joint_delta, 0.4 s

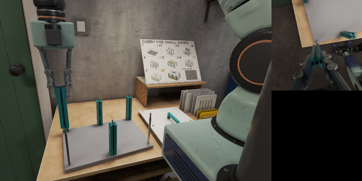R joints -19 29 45 101 -24 60 66, 320 385 292, 0 0 -100, 10 -99 0, 23. Torso joints 403. Base. Camera -166 328 453, 89 -32 -33, -32 -95 4

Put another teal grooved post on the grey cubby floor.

R492519485519486462509478 B500500500
